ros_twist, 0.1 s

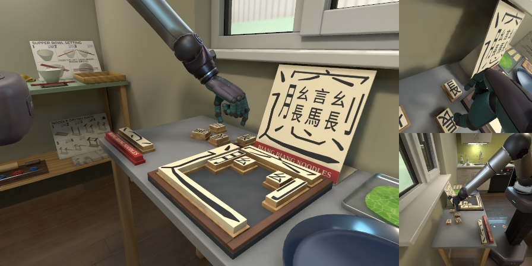R 624 -4 79, 12 7 -99, 50 -87 0, 34, tips 15 13 124, 15 80 126, 7 44 74, -10 40 66, -22 39 59. Base. Camera 146 -486 288, 56 75 -35, 80 -60 -1

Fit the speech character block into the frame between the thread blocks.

twist: {linear: {x: 0.088, y: 0.214, z: -0.027}, angular: {x: 0.12, y: -0.51, z: -0.98}}
gripper: {position: 0.034}
thumb: {thumb_x: 0.000, thumb_y: 0.000, thumb_z: 0.000}
index: {index_x: 0.000, index_y: 0.000, index_z: 0.000}
middle: {middle_x: 0.000, middle_y: 0.000, middle_z: 0.000}
ring: {ring_x: 0.000, ring_y: 0.000, ring_z: 0.000}
little: {little_x: 0.000, little_y: 0.000, little_z: 0.000}
cmd_vel: {linear: {x: 0.000, y: 0.000}, angular: {z: 0.00}}
